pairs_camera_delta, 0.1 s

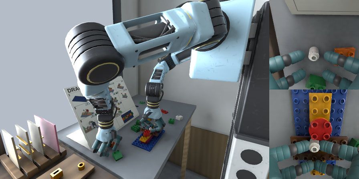R 89 213 699, 0 97 25, -86 -13 50, 10, tips 19 -13 108, 19 13 108, -19 6 106, -19 -7 106. L -116 277 596, 0 97 26, 54 -22 81, 28, tips 19 22 109, 19 -22 109, -19 -22 109, -19 22 109. Base. Camera 421, 0 -97 -26

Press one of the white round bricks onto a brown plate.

R: position x=+0 y=-2 z=-1 rotation rx=+0.3 ry=+0.1 rz=-0.2 grip=-10 thumb thumb_x=+0 thumb_y=+6 thumb_z=-3 index index_x=+0 index_y=-9 index_z=-5 middle middle_x=+0 middle_y=-2 middle_z=-2 ring ring_x=+0 ring_y=+2 ring_z=-2 | L: position x=+0 y=+0 z=+0 grip=+1 thumb thumb_x=+0 thumb_y=-1 thumb_z=+0 index index_x=+0 index_y=+0 index_z=+0 middle middle_x=+0 middle_y=+0 middle_z=+0 ring ring_x=+0 ring_y=+0 ring_z=+0 | base forward=+0 left=+0 turn_left=+0.0
